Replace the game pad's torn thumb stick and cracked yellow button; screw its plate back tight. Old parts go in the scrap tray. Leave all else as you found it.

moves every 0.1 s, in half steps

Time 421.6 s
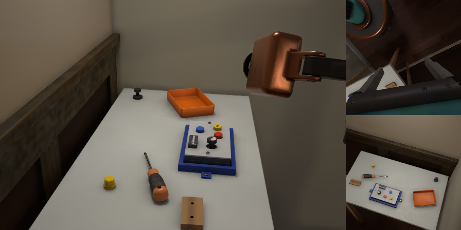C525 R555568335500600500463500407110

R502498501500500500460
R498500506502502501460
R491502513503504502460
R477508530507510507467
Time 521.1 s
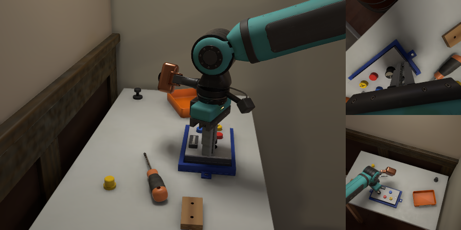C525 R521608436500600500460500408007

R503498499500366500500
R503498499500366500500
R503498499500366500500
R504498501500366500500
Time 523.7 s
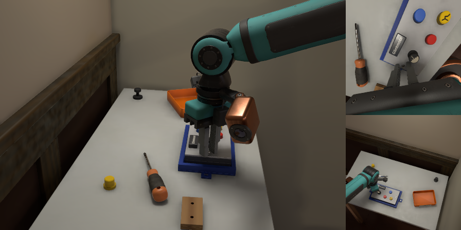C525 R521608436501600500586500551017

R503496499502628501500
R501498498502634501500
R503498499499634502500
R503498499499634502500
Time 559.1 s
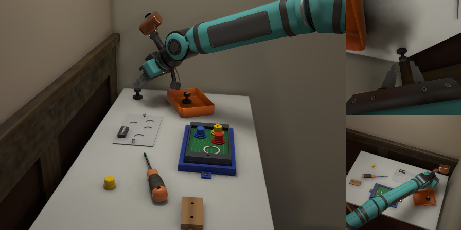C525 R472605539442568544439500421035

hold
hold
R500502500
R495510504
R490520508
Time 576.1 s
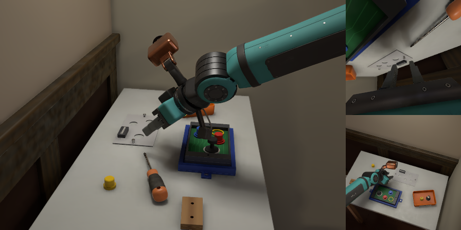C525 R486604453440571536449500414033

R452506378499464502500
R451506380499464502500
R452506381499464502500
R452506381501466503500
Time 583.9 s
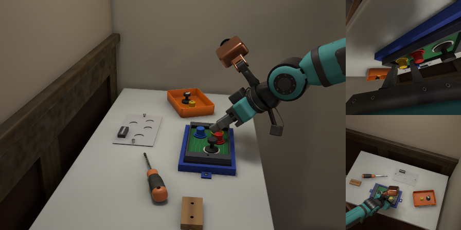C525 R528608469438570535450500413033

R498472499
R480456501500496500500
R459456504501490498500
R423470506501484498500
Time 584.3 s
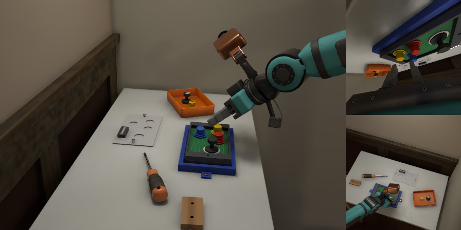C525 R525602469438570534452500412033

R398488508501478498529
R381504509498476499500
R375510510498474499500
R375510510500474500500
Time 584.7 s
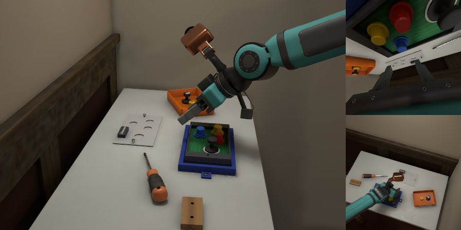C525 R505602471435572525464500407062

R375510510500472500500
R376510508500472500500
R378510509499474502500
R388516509499476502500
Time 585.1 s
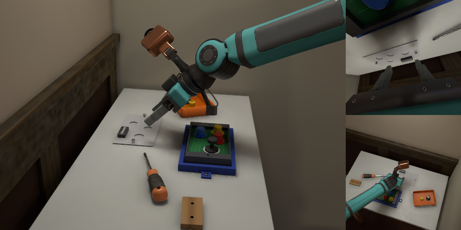C525 R483604472432572514480501402062

R403522507499480502500
R435526504500486500500
R466524501500492500500
R488514499
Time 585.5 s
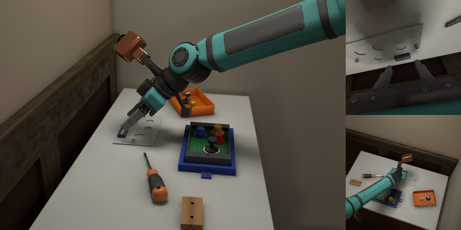C525 R469609474432573507490500400062

hold
hold
hold
R497504501
R493510500
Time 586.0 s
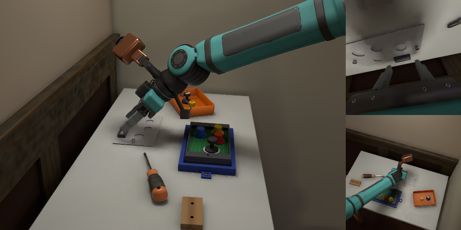C525 R469610474431572507491500400062

R484520502
R481524499
R486522500
R491516499
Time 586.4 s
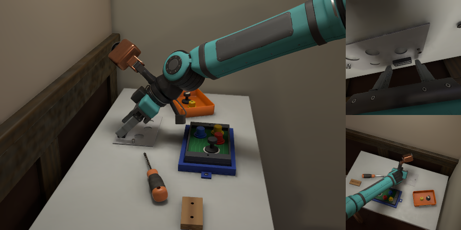C525 R466614474431572507491500400062

hold
hold
hold
R503498499499500502460
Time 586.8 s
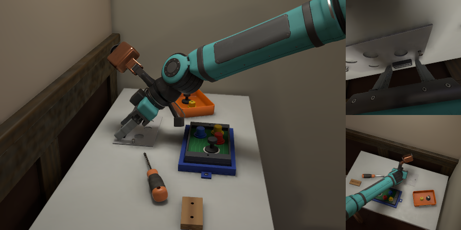C525 R465615474431572507491500400062

R503498499499500502460
R501498498500500500460
R501498498500500500490
R500498500500500500490
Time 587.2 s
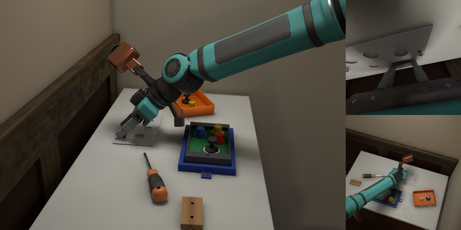C525 R465615474431572506491500400046

R502498501500500500490
hold
R501498498
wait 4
R501486498
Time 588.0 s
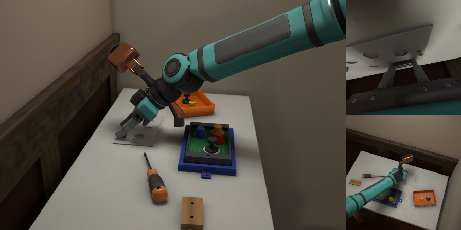C525 R465615474431572506491500400046

R504474498
R519456489
R540448476
R566446463
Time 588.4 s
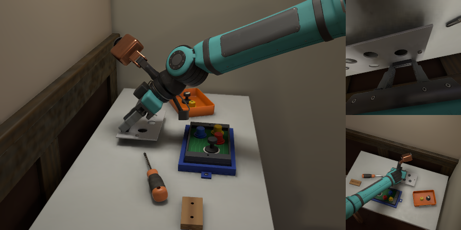C525 R469609472431572506491500400046

R584450451
R596454444
R600458442
R601458443
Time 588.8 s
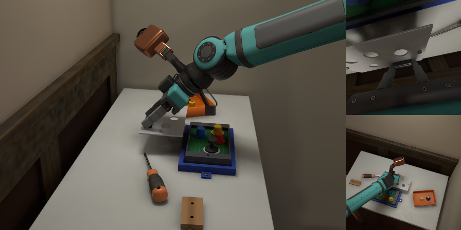C525 R486601462431572507491500400046

R601460443500500500500
R600460442
R598466441
R589484447
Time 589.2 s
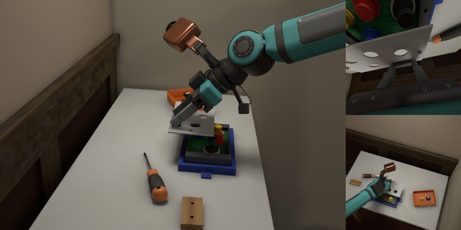C525 R503595452431572507490500400046

R575506457
R548522472
R523528487
R508518496
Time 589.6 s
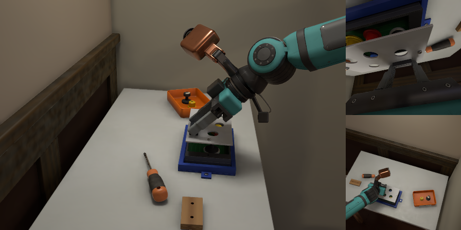C525 R511599448431572507491500400046

hold
hold
hold
hold
R500508500
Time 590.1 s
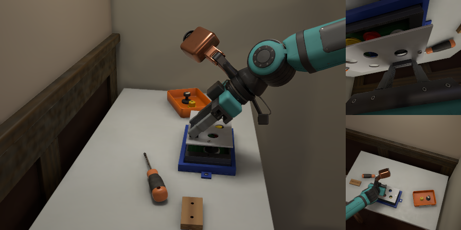C525 R511599447431572507491500400046

R500516500
R501526498
R503526499
R503522499
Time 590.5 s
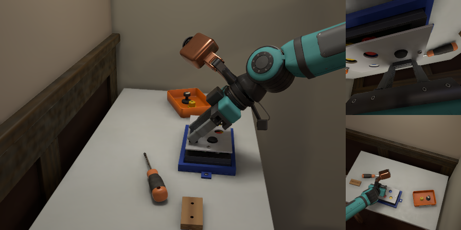C525 R511603447431572507491500400046

R502516501
R501508498
hold
hold
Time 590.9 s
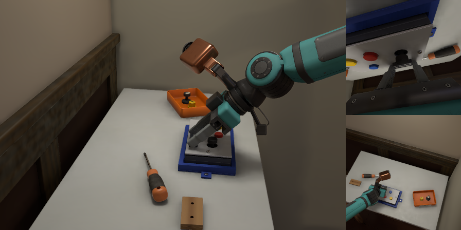C525 R511606447431572506491500400046

hold
R503500499
R503502499
hold
R500500500500502500516
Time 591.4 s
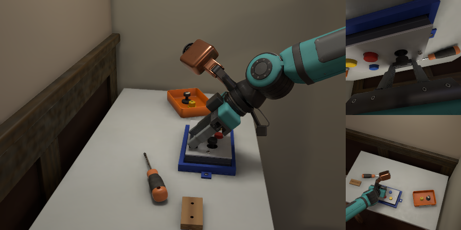C525 R511606447431572507491500400046

hold
hold
hold
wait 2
R503486499500498500500
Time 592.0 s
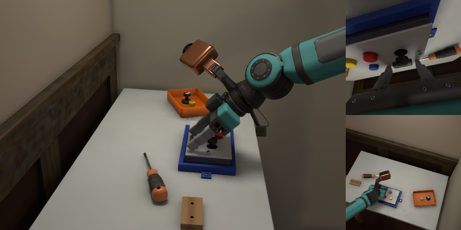C525 R511606448431572507490500401062

R502474497502496497500
R506462492503488488500
R510464485507480478500
R514472483507472471500
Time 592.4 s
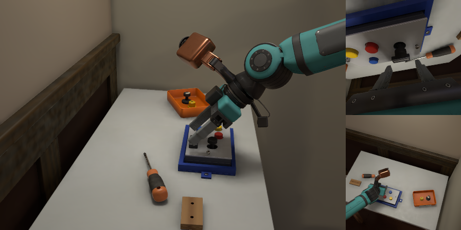C525 R512602446435576504496502400062

R515484481510470468460
R515494481508468467460
R515498481510468468460
R518502481510468468479
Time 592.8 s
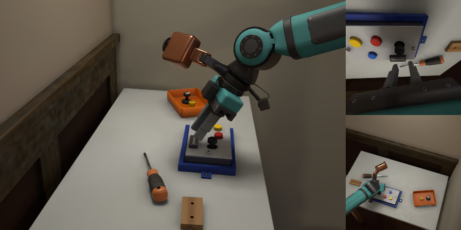C525 R514600443451587498516507402022

R518502481510468468500
R517504482508468467500
R517506482508470467500
R516506484508470467500
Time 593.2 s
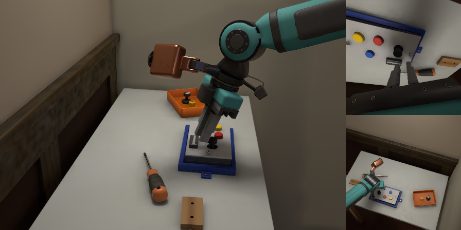C525 R517601440470595496536507407018

R517504482510470468500
R517504482510468468500
R517506485508470470500
R515506488506474473500
